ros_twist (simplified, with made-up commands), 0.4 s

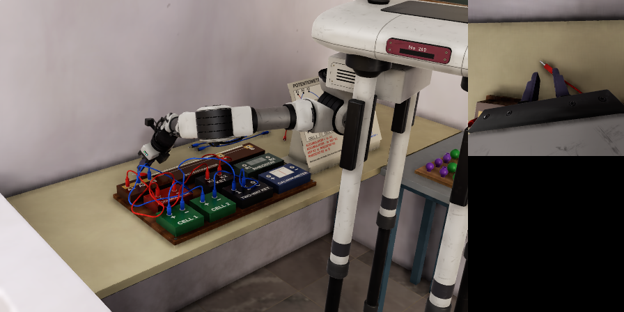R 854 154 851, 60 2 -80, 5 -100 2, 27. Base. Camera -393 1315 1676, 54 -72 -42, -79 -61 3

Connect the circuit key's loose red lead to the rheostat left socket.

twist: {linear: {x: 0.004, y: -0.002, z: -0.001}, angular: {x: 0.00, y: 0.00, z: 0.11}}
gripper: {position: 0.027}
cmd_vel: {linear: {x: 0.000, y: 0.000}, angular: {z: 0.000}}
